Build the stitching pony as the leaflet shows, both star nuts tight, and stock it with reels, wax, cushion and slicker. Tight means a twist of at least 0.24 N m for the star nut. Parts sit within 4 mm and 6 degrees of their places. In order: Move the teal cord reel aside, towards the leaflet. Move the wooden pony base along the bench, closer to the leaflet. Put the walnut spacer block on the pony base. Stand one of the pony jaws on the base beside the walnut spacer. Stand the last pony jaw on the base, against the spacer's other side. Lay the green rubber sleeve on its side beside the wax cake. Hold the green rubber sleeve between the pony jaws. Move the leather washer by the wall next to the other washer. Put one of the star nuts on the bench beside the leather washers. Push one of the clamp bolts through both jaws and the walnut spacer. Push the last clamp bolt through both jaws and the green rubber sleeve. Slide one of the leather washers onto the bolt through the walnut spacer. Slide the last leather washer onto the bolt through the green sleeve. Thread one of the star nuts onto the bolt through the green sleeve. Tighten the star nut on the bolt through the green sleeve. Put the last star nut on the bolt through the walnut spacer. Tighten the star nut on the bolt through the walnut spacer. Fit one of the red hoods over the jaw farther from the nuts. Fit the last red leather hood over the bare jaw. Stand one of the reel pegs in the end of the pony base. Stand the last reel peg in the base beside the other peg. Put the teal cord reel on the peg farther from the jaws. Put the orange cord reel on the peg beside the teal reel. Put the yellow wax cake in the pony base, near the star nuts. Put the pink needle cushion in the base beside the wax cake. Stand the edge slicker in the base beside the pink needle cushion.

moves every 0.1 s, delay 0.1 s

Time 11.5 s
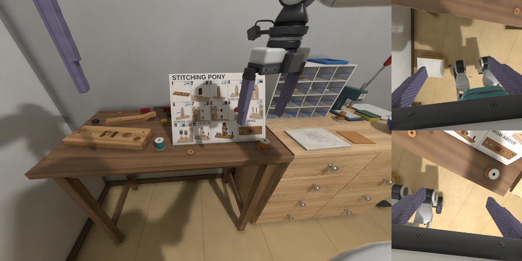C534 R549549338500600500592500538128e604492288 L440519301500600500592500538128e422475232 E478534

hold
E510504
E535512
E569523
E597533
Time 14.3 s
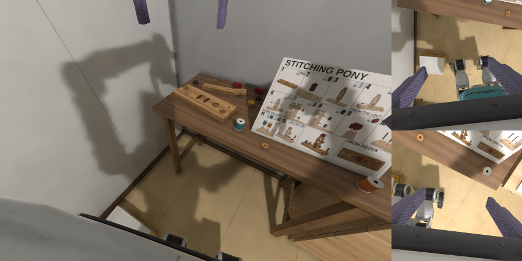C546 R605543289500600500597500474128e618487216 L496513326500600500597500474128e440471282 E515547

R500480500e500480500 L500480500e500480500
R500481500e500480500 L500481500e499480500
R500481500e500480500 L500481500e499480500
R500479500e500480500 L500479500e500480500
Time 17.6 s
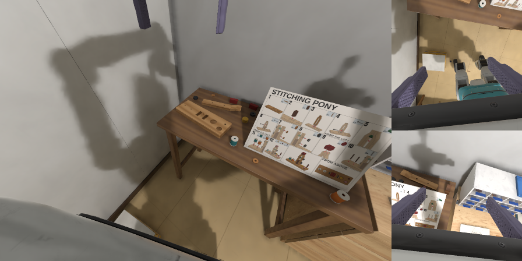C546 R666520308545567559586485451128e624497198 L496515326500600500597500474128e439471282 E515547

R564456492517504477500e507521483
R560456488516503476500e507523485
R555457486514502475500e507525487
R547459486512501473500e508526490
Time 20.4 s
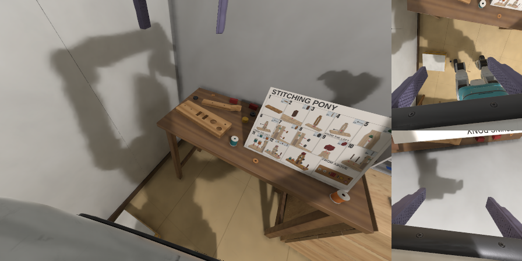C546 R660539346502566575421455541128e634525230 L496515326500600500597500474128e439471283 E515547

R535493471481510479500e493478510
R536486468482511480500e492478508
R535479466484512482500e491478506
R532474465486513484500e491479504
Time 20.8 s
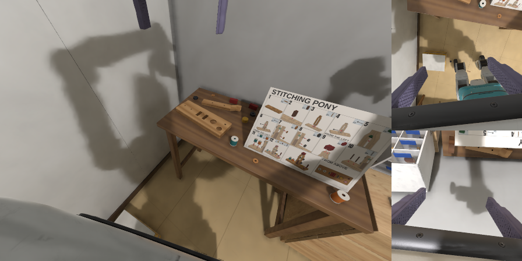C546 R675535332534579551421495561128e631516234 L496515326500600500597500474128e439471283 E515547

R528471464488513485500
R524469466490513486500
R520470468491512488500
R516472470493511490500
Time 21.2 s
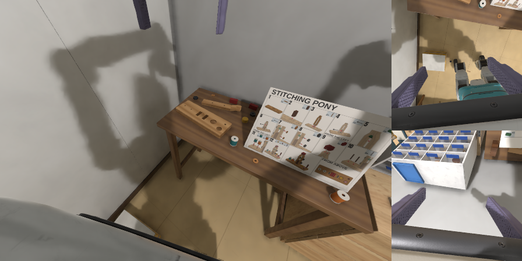C546 R687521317560575528436523574128e627508235 L496515326500600500597500474128e439471283 E515547

R512475473494510491500
R509478478495509493500
R506482483497507494500
R504488487498505496500
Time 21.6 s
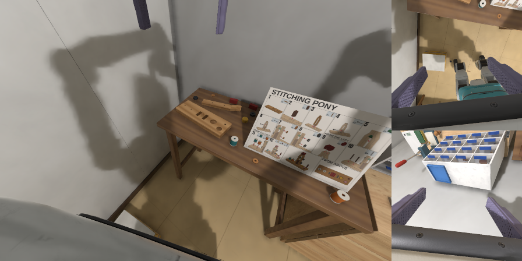C546 R692511305571569513451536579128e625503235 L496515326500600500597500474128e439471283 E515547

R503493492499503498500
R501497497499501499500
hold
hold
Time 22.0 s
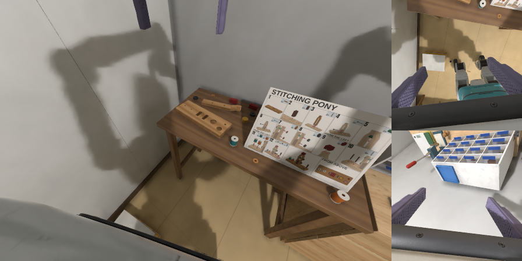C546 R693508302574567509455539580128e624502235 L496515326500600500597500474128e439471283 E515547

hold
R490505498501501502500
R477511496501502505500
R461518493501503510500e503501488
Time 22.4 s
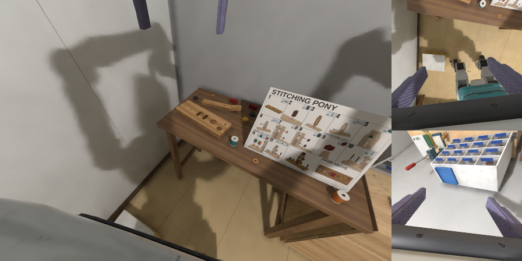C546 R690509302573568509455537581128e625502234 L496515326500600500597500474128e439471283 E515547

R448525491502504513500
R440527490502505514500
R439528489502505515500e502498487
R438529489501505516500e498490484
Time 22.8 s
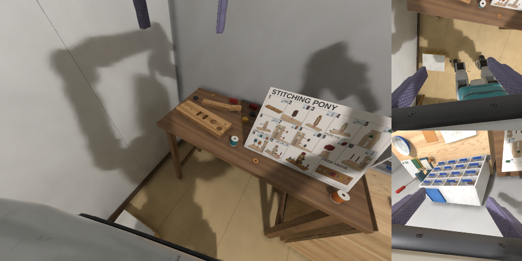C546 R667520298560580507454527585128e627504229 L496515326500600500597500474128e439471283 E515547

R437529488501506516500e498492487
R437528489501506516500e499494491
R438528489500506517500e500498494
R437528489500506517500e502503497
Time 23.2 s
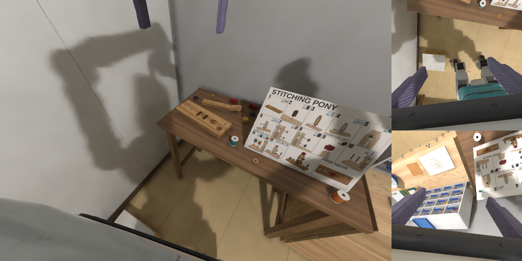C546 R640532293542591505457515589128e627501223 L496515326500600500597500474128e439472283 E515547

R437528489500506516500e503505499
R437527490499506516500e502504501
R436527490499506516500e502504502
R437527490499506516500e502504502
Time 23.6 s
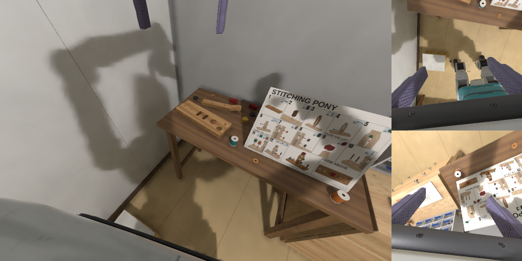C546 R612544288521598502463506593128e628502222 L496515326500600500597500474128e439471283 E515547

R440525490499506515500
R453519492499505512500
R469512495499503509500
R484506498
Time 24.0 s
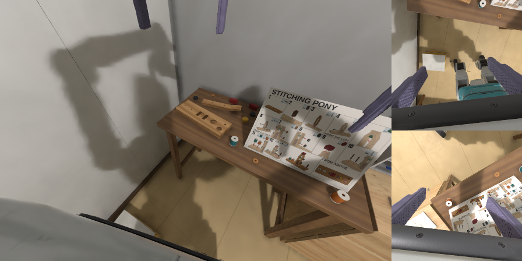C546 R590554284504600500470501595128e628504223 L496515326500600500597500474128e439471283 E515547

hold
hold
hold
B503500497
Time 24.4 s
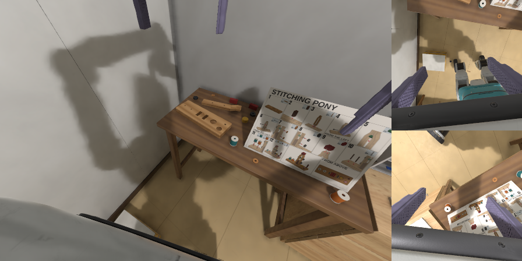C546 R587555284501600500470501595128e628504224 L496515326500600500597500474128e439471283 E515547

B512500487
B525499472
L502501503 B538499458
R502501502 L503501503 B548498448
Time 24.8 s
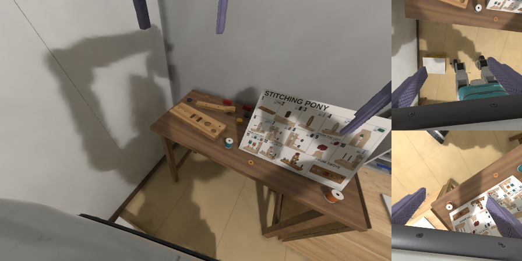C546 R588555284501600500470500595128e628504224 L496515326500600501597500474128e438471280 E515547

B555497440
B560496434
L502501500 B562496432
R501501500500501500500 B560496434
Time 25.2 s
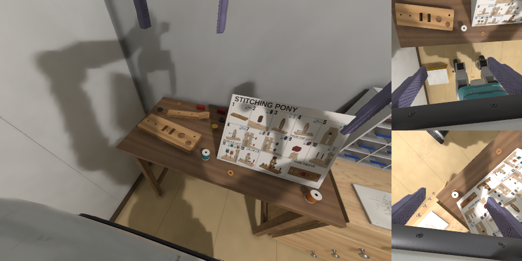C546 R588555284501600500470500595128e627504223 L496515326500600500597500474128e437471278 E515547

B555497439
B548498446
B538498457
L499499499 B527499470
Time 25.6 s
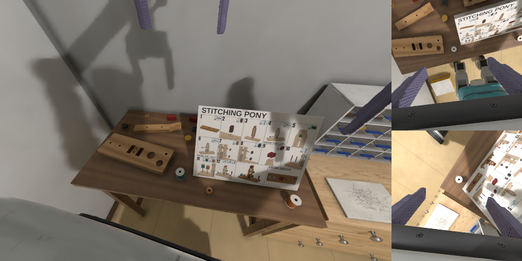C546 R587555283500600500471500596128e628504223 L496515326500600500597500474128e438471279 E515547

R499499499 B514499484
R498499499500499500500 L497499498 B503500498
B499500510
B499500520
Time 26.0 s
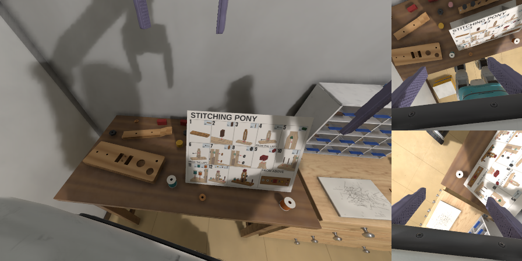C546 R587555284500600500470500595128e628504223 L496515326500600500597500474128e439472283 E515547

L500500501 B500500529
R501500502 B500500538
R499500501 L499500500 B500500547
B500500555
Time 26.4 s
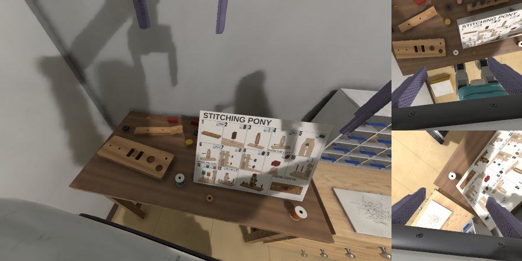C546 R587555284500600500470500595128e628504221 L496515326500600500597500474128e440471284 E515547

L499500500 B500500562
R500500501 B500500567
B500500572
L499500500 B500500575
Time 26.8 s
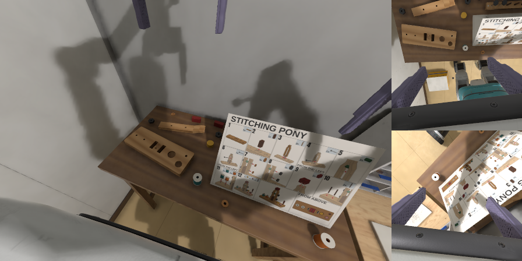C546 R587555284500600500470501595128e628504220 L496515326500600500597500474128e440471284 E515547

L499500500 B500500577
B500500578
B499500578
B499500576
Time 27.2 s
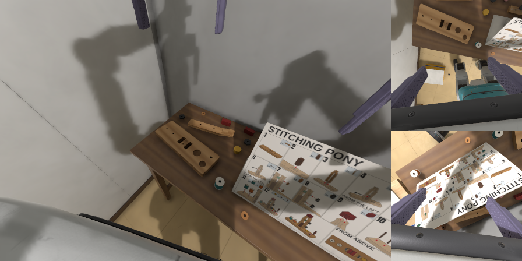C546 R587555284500600499470501595128e628504220 L495515326500600500597500474128e440471285 E515547

B500500573
B500500568
B500500562
B499500556
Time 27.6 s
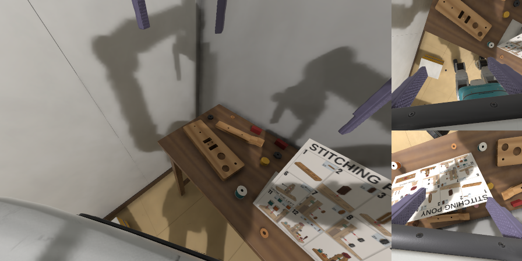C546 R587555284500600499470501595128e628504221 L495515326500600500597500474128e440471284 E515547

B499500549
B500500540
R501500499 L501500500 B500500530
B500500521
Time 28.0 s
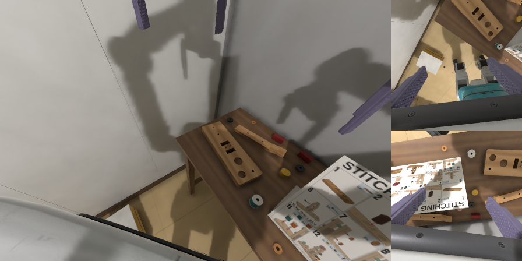C546 R587555284500600499470501595128e628504222 L495515326500600500597500474128e439471283 E515547

B500500511
L501500499
L502500500
hold
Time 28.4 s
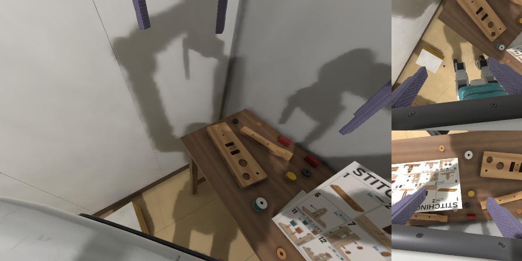C546 R587555284500600500470501595128e628504224 L496515326500600500597500474128e439471283 E515547

hold
L499500500
hold
hold
hold
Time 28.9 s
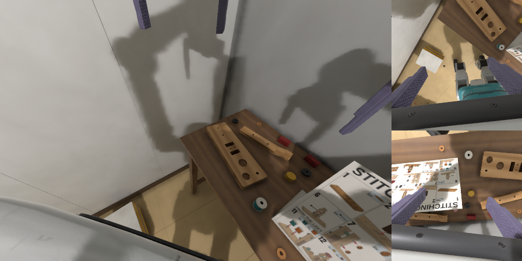C546 R587555284500600500470500595128e628504224 L496515326500600500597500474128e439472283 E515547

R497508500500500500460
R492518500500500500460
R487533501500500500460
R482545502
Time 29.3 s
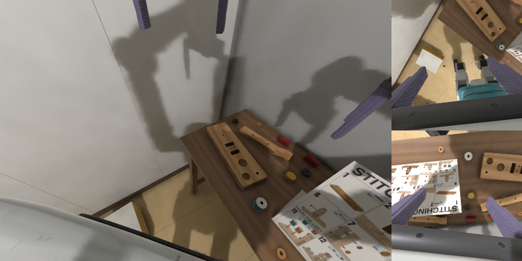C546 R585560284500600500470500595124e629505224 L496515326500600500597500474128e439472283 E515547

R479551501500499500460
R479553501500499500460e499506517
R479553502500500501477e497506521
R478553502e495508525
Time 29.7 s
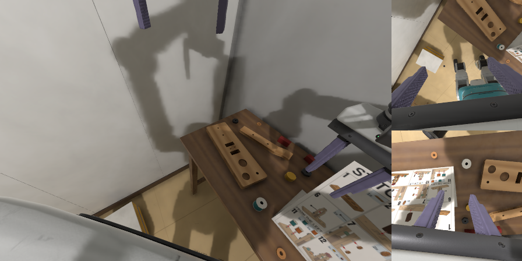C546 R576583285501600499469501595050e629508231 L496515326500600500597500474128e439472283 E515547

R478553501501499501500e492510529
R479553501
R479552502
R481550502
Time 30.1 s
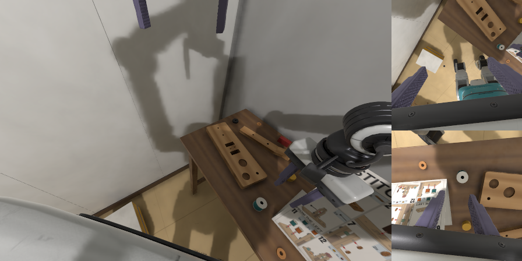C546 R566607285500600499469501595050e625513244 L496515326500600500597500474128e439471283 E515547

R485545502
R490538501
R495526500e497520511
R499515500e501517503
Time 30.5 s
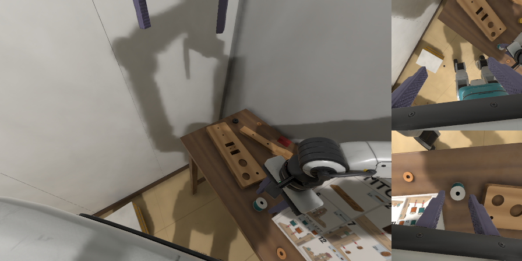C546 R560626285500600499468501595050e620521257 L496515326500600500597500474128e439472283 E515547

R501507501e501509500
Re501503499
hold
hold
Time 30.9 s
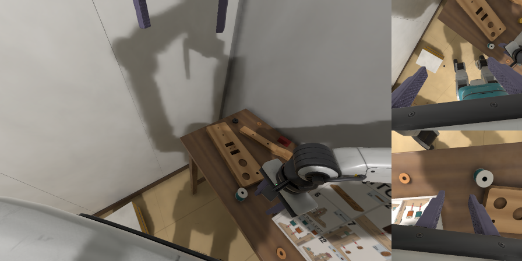C546 R560628286500600500469500595050e621526258 L496515326500600500597500474128e439472283 E515547

R494497503
R487494507
R477491513
R469489517
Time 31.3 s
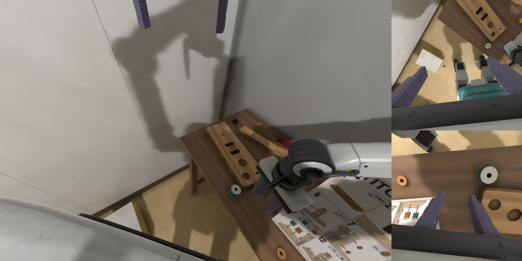C546 R556627288500600500469500595050e619525260 L496515326500600500597500474128e439472283 E515547

R471496516
R479506511
R489510506500499500500
R497509502
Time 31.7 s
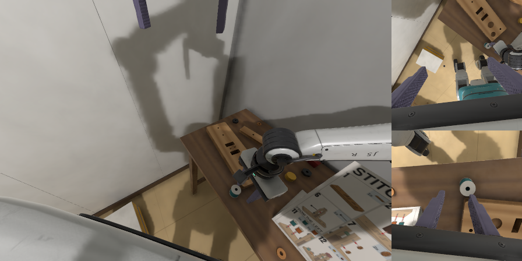C546 R545626294500600499468501595050e610526270 L496515326500600500597500474128e439471283 E515547

R500506500
hold
hold
hold
R496494503
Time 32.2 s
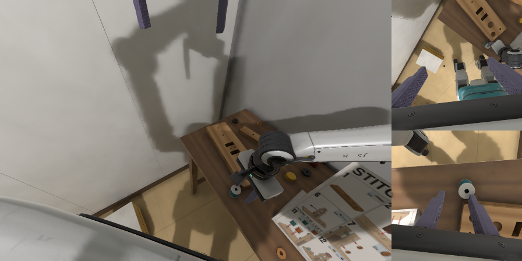C546 R545628294500600499468501595050e608528271 L496515326500600500597500474128e439471283 E515547

R491490506
R489494508e488495508
R489500508500501500500
R493505505
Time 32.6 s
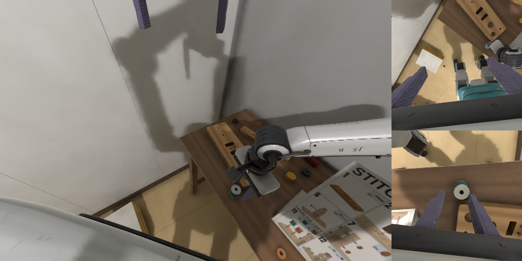C546 R542626296500600499468501595050e606526273 L496515326500600500597500474128e439472283 E515547

R498508501
R500506499
R500502500
hold
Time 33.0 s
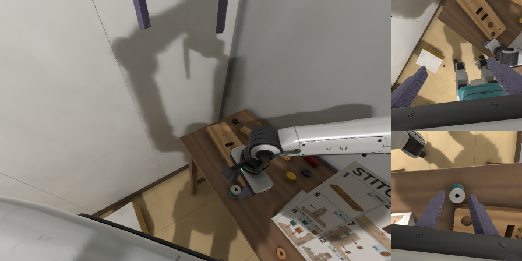C546 R540628297500600499469501595050e603527275 L496515326500600500597500474128e439472283 E515547

hold
R500504500
R500509500
R500516500
R500521500
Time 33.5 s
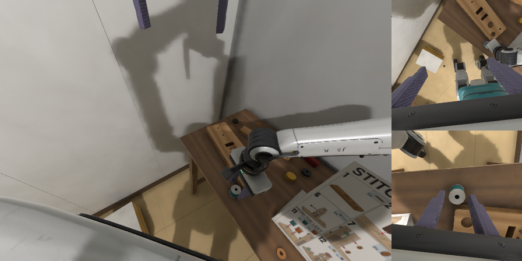C546 R540630297500600500468500595050e603529275 L496515326500600500597500474128e439472283 E515547

R500518500
R500512500
R500506500
R500502500
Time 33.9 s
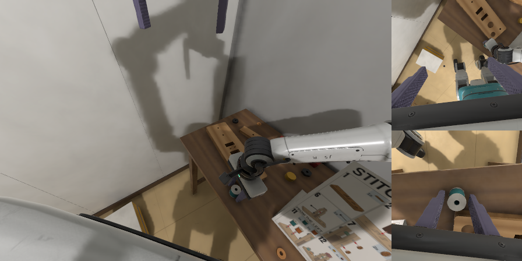C546 R540638297500600499469501595050e602533277 L496515326500600500597500474128e439471283 E515547

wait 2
R500500500500500500460
R500500500500500500460
R500500500500500500460
hold
R500500500500500500460
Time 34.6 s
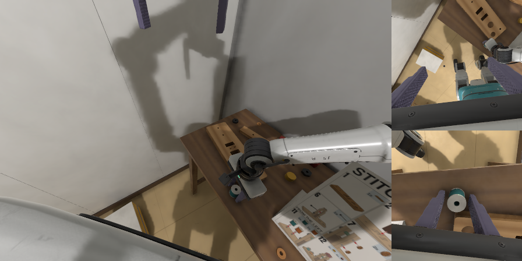C546 R540638297500600500469500595042e602534277 L496515326500600500597500474128e439472283 E515547

R500500500500500500490
R500497500500500500490
R500492500500500500490
R504483500
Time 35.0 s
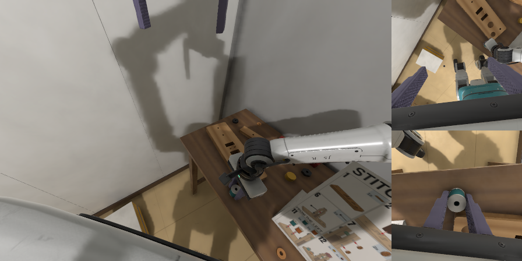C546 R540637297500600500469500595035e602534277 L496515326500600500597500474128e439472283 E515547

R510472500
R522466499e520476481
R536466498
R546481496
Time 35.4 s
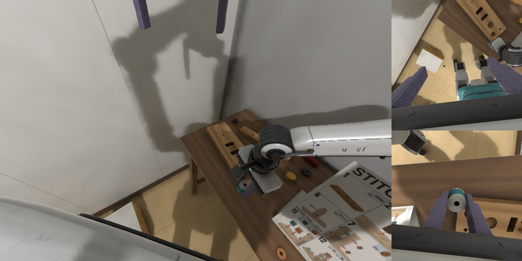C546 R547625297500600500468500595035e608526272 L496515326500600500597500474128e439472283 E515547

R550504494
R545522496
R534530499
R522528500e505510495
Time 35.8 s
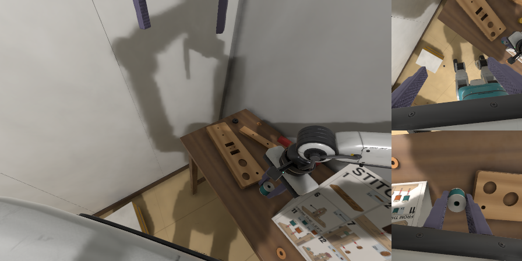C546 R567628295499600499469500595035e621526257 L496515326500600500597500474128e439472283 E515547

R509520501e499507502
R502510501
R500504500
hold
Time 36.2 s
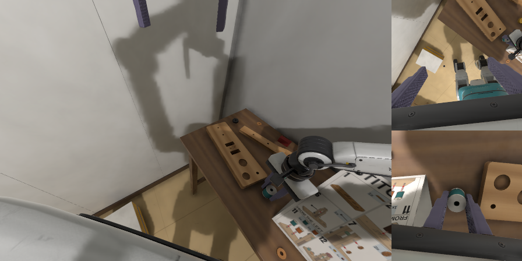C546 R571635296500600500469500595035e623530256 L496514326500600500597500474128e439471283 E515547

hold
hold
R500502500
R500505500
R500506500
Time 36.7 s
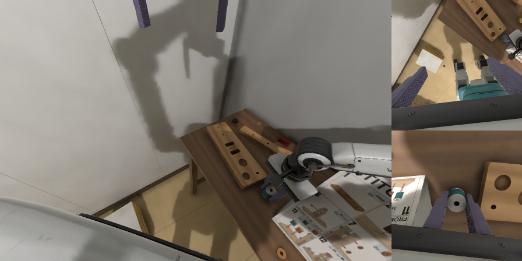C546 R571636296500600500469500595035e623530256 L496514326500600500597500474128e439471283 E515547

R500506500e501507500
Re501508499
hold
hold
